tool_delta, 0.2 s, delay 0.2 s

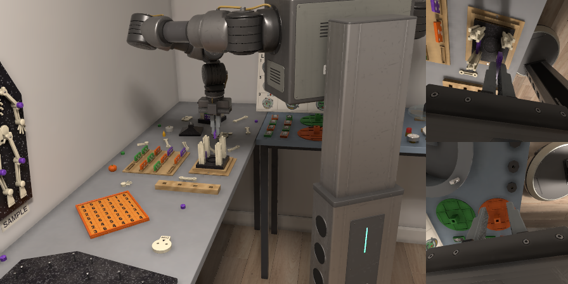R 552 466 1662, -1 100 0, -4 0 -100, 34. L -13 510 1396, -1 100 0, 97 1 -26, 5. Base. Camera 655, -2 37 93, 100 5 0

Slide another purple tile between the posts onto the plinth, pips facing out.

R500501500 L504514503499500500495 B500500500
